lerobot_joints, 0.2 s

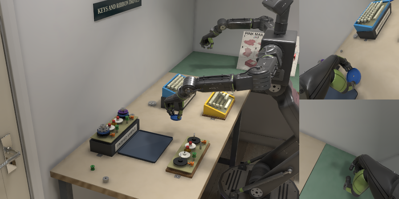R joints 106 76 -107 97 67 -60 47, 522 -458 999, 0 0 -100, 94 -33 0, 9, tips 17 30 106, 18 65 108, 6 43 74, -10 40 66, -22 39 59. L joints 64 92 -76 88 118 -48 -45, 424 510 930, 1 -2 -100, -88 48 -2, 36, tips 14 -20 124, 24 -71 125, 6 -73 125, -10 -43 55, -22 -42 51. Torso joints 424. Base. Camera -46 1935 1687, 36 -84 -41, -92 -39 0
{"right_j1.pos": 105.9, "right_j2.pos": 75.5, "right_j3.pos": -107.0, "right_j4.pos": 96.8, "right_j5.pos": 67.1, "right_j6.pos": -60.4, "right_j7.pos": 47.5, "right_grip.pos": 10, "right_thumb_x.pos": 17.0, "right_thumb_y.pos": 29.8, "right_thumb_z.pos": 106.4, "right_index_x.pos": 17.6, "right_index_y.pos": 64.6, "right_index_z.pos": 107.6, "right_middle_x.pos": 5.8, "right_middle_y.pos": 43.4, "right_middle_z.pos": 74.3, "right_ring_x.pos": -10.1, "right_ring_y.pos": 39.9, "right_ring_z.pos": 66.2, "right_little_x.pos": -21.6, "right_little_y.pos": 39.0, "right_little_z.pos": 59.2, "left_j1.pos": 64.4, "left_j2.pos": 91.6, "left_j3.pos": -76.1, "left_j4.pos": 87.8, "left_j5.pos": 117.8, "left_j6.pos": -48.5, "left_j7.pos": -44.7, "left_grip.pos": 38, "left_thumb_x.pos": 13.7, "left_thumb_y.pos": -20.4, "left_thumb_z.pos": 124.3, "left_index_x.pos": 23.6, "left_index_y.pos": -70.8, "left_index_z.pos": 125.0, "left_middle_x.pos": 6.5, "left_middle_y.pos": -72.8, "left_middle_z.pos": 125.0, "left_ring_x.pos": -10.0, "left_ring_y.pos": -43.5, "left_ring_z.pos": 55.4, "left_little_x.pos": -22.0, "left_little_y.pos": -41.7, "left_little_z.pos": 50.6, "t1.pos": 424.4, "forward.pos": 0.0, "left.pos": 0.0, "turn_left.pos": 0.0}

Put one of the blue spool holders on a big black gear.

{"right_j1.pos": 105.8, "right_j2.pos": 75.5, "right_j3.pos": -107.0, "right_j4.pos": 96.7, "right_j5.pos": 67.1, "right_j6.pos": -60.4, "right_j7.pos": 47.5, "right_grip.pos": 10, "right_thumb_x.pos": 17.0, "right_thumb_y.pos": 29.8, "right_thumb_z.pos": 106.4, "right_index_x.pos": 17.7, "right_index_y.pos": 65.0, "right_index_z.pos": 107.7, "right_middle_x.pos": 5.7, "right_middle_y.pos": 43.5, "right_middle_z.pos": 74.5, "right_ring_x.pos": -10.2, "right_ring_y.pos": 40.6, "right_ring_z.pos": 65.4, "right_little_x.pos": -20.8, "right_little_y.pos": 39.5, "right_little_z.pos": 58.8, "left_j1.pos": 63.5, "left_j2.pos": 97.8, "left_j3.pos": -77.3, "left_j4.pos": 87.2, "left_j5.pos": 126.3, "left_j6.pos": -51.5, "left_j7.pos": -56.3, "left_grip.pos": 22, "left_thumb_x.pos": 16.2, "left_thumb_y.pos": -39.0, "left_thumb_z.pos": 120.2, "left_index_x.pos": 22.6, "left_index_y.pos": -63.0, "left_index_z.pos": 123.4, "left_middle_x.pos": 6.3, "left_middle_y.pos": -64.1, "left_middle_z.pos": 122.2, "left_ring_x.pos": -10.1, "left_ring_y.pos": -43.7, "left_ring_z.pos": 55.3, "left_little_x.pos": -21.6, "left_little_y.pos": -41.7, "left_little_z.pos": 50.5, "t1.pos": 424.4, "forward.pos": 0.1, "left.pos": 0.0, "turn_left.pos": 0.0}
